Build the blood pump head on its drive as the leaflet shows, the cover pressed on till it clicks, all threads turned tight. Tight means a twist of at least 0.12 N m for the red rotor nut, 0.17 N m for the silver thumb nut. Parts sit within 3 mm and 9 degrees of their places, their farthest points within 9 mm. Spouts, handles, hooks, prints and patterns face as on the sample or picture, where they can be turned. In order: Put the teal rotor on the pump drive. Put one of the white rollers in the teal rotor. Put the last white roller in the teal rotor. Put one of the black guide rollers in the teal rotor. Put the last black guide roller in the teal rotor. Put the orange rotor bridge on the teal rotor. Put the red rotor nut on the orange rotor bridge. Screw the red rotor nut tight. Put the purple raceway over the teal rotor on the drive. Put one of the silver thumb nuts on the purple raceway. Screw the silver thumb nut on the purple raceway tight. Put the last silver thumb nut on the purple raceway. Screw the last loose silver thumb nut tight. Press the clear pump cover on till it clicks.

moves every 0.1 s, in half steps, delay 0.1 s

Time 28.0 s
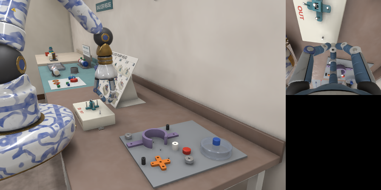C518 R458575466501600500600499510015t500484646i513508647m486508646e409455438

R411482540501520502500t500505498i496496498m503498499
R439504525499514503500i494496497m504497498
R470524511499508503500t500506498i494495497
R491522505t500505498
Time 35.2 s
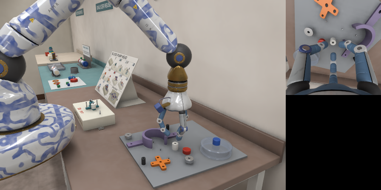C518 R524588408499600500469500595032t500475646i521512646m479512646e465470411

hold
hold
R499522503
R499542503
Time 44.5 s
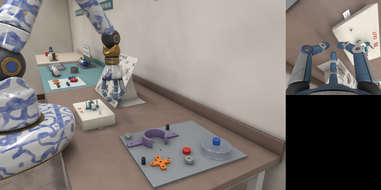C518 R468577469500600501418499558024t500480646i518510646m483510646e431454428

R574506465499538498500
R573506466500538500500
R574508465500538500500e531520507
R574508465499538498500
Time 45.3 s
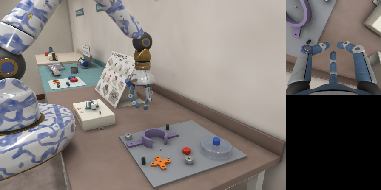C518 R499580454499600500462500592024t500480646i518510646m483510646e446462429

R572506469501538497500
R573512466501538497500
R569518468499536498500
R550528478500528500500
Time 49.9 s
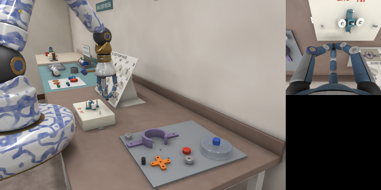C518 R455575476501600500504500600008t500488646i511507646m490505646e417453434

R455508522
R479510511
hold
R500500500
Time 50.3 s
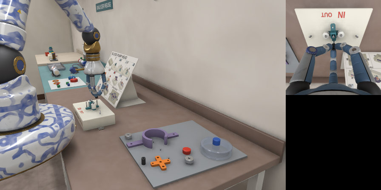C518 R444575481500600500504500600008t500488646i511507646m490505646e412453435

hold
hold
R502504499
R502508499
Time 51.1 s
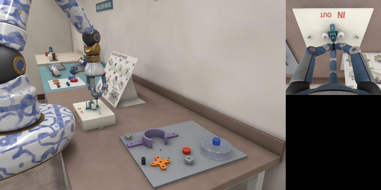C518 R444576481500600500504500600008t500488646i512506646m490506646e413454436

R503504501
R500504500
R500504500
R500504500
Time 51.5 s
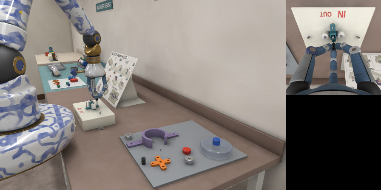C518 R444578481500600500504500600008t500488646i512506646m491506646e413455437

hold
hold
hold
R500512500
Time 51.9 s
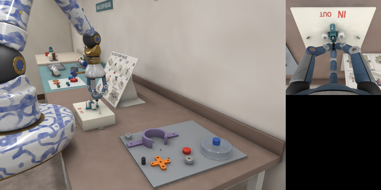C518 R444578481500600500504500600008t500488646i512506646m491506646e413455437

R500526500
R500528500i492497496m506496497
R500522500
R499512498
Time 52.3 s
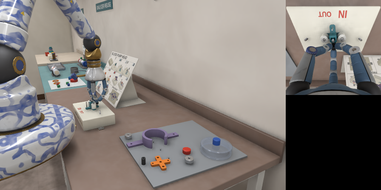C518 R444582481500600500504500600008t500488646i512506646m491506646e414457439

R500506500t500504498i494497497m505498498
Rt500501499i498499499m502499499
R500498500t500499500i501500500m500501500
R502496499t500499500i502500500m499501500
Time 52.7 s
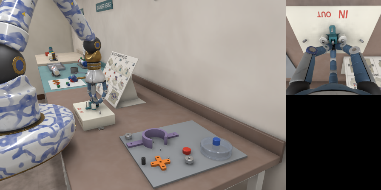C518 R444584481500600500504500600008t500488646i511507646m490505647e415457441

R502494499t500498500i502501500m498501500
Rt500497500i502501500m498501500
hold
Rt500498500m497502500
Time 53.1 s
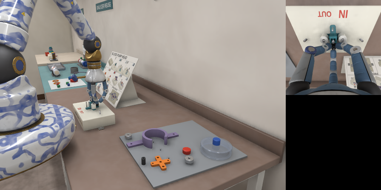C518 R445583481500600500504500600013t500486646i514508646m488507647e415457440

hold
R499496498t500498500i501501500m497502500
R502478495t500496500i503502500m496502500e489490488
R507458487500504500500t500496500
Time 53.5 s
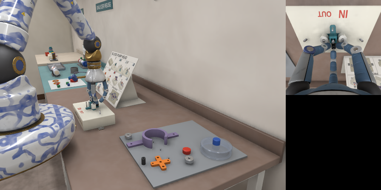C518 R444583481500600500504500600017t500484646i515508646m486508647e415457440

R520462465500518500500
R535480438500532500500m499501500
R543496428500538500500
R546504424500540500500
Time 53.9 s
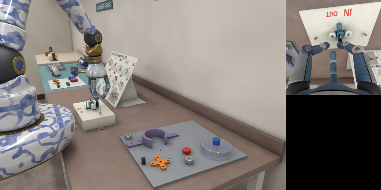C518 R448576474500600500516500599024t500480646i517510646m483510647e414453433

R546508424500540500500
R545508422498540501500
R544506425497538499500
R546506424499538498500
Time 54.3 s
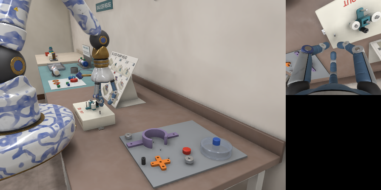C518 R458578458499600501544500590024t500480646i518510646m483510647e418451428

R545508422499538498500e522500491
R545508422500540500500e524502494
R544508425498540501500
R546508424499538498500
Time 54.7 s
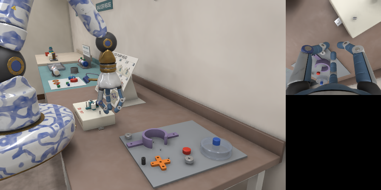C518 R467579442500600501567500574024t500480646i518510646m483510647e423450425

R547508421499538498500
R544508425500538500500
R544508425498540501500
R544506425497540499500
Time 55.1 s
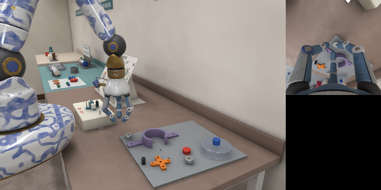C518 R477581425500600501585500552024t500480646i518510646m483510647e431451422

R546506424499540498500
R545508422500538500500
R545508422500538500500
R544508425499538498500e545522495
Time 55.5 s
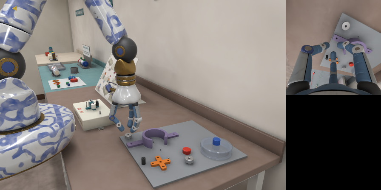C518 R486583409500600501597500525024t500480646i518510646m483510647e440454420

R544508425499538498500
R543510428497538499500
R534518444498530501500
R522522464500522500500
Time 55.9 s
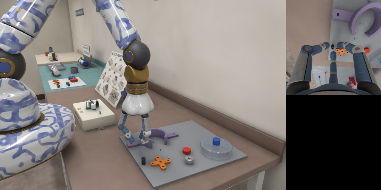C518 R495584393500600500600500498024t500480646i518510646m483510647e450459418

R509516482499512498500
hold
hold
hold
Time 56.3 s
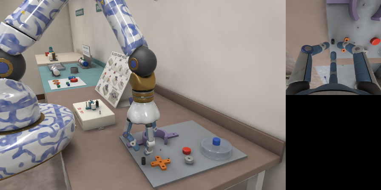C518 R498588388500600500599500487024t500480646i518510646m483510647e455462416

R500522500
R499542498
R498542496
R499530498
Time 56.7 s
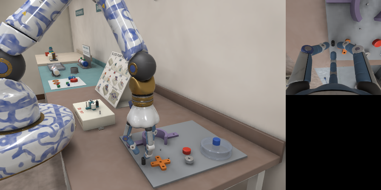C518 R498592388500600500599500487024t500480646i518510646m483510647e457464416

R498514501
hold
R500500500
hold
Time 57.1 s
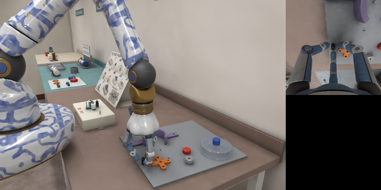C518 R498596388500600500599500487024t500480646i518510646m483510647e460466415

R500500500t500502500i498499500m503498500
Rt500505500i496498500m505497500
Ri496498500
Rt500505500i496498500m505497500
Rt500505500i496498500m505497500
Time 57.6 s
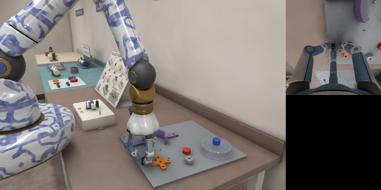C518 R498596388500600500599500487016t500484646i514508647m487508647e460466415

Rt500505500i496498500m505497500
Rt500505500i496497500m505497499
Rt500499500i498499500m501499499
Rt500504498i496497498m506496497
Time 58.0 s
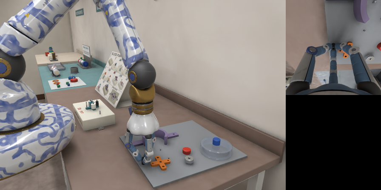C518 R498596388500600500599500487009t500488647i511507647m490506648e460466415

Rt500506496i493496495m509495494
R500498500t500505498i495497497m506496497
R498486501
R495472507500504500500
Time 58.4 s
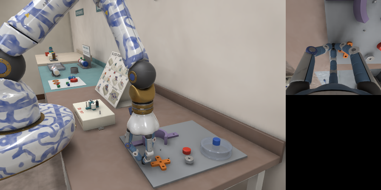C518 R498596388500600500599500487008t500487647i511506646m491506647e460466415

R477466530500514500500
R459468555500528500500
R448472573500536500500e434474546
R442478578500538500500t500505497i495497497e430478548
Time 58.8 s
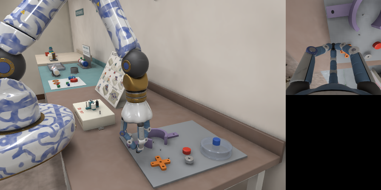C518 R492589396500600500597500474008t500487647i511506647m490506647e452461419

R440482579501538502500t500506497i494497497m507495496e428480543
R438484580501540502500e427482538
R440484579500540500500i494496497e426484535
R441484581500540500500e422486532
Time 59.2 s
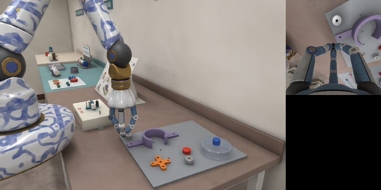C518 R479585413500600500585500448008t500488646i511506646m490506647e437457428

R441482581501538502500e419490527
R440482579501538502500e419492522
R438482580500540500500e417494519
R439484582502540499500e418498516
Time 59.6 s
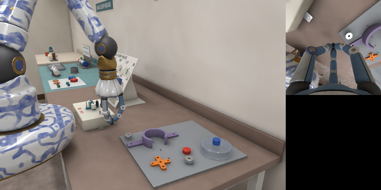C518 R467582430500600500567499426008t500488646i511506646m490506647e420454435

R441484581503540501500
R439482582501540502500
R441482581500538500500
R439482582500538500500
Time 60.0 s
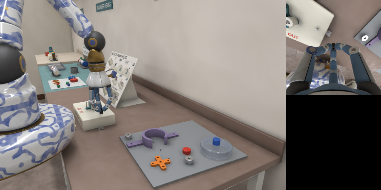C518 R454578447500600500543499410008t500488646i511506646m490506647e402455438

R439482582501540502500
R440484579503540501500
R441484581503540501500e429528510
R444486575501538502500
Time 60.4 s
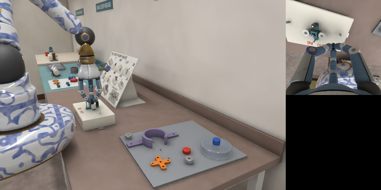C518 R442574464501600500516500401008t500488646i511506646m490506647e386458440

R458500558500530500500
R474512536500520500500
R486510516501510502500t500505498i495497497m506495497
R496504505t500504498i496497498m504495497
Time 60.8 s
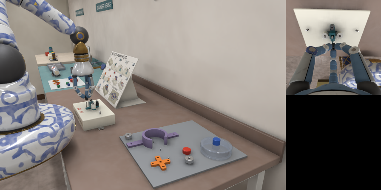C518 R434575475501600499497499400008t500488646i511506646m490506647e376465443

R502500499503500501500
R502500499m505496497
Ri496498498
hold
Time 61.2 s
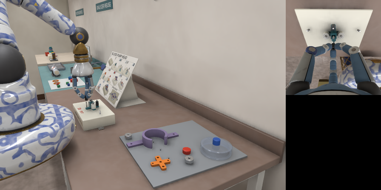C518 R433575475500600500497500400008t500487647i511506646m490505647e376465443

R499504498
R500506496
R500506496
R499506498
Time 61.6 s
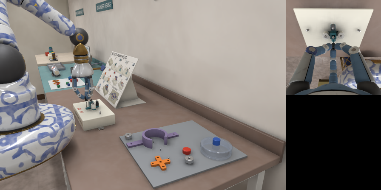C518 R433576475500600500497500400008t500487647i511506646m490505647e376465443

R499506498
R497506499
R499506498
R500504500
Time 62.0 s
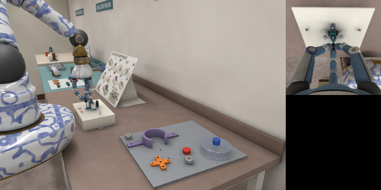C518 R433577475500600500497500400008t500487647i511506646m490505647e376465444

R501504502
R501504502
hold
hold
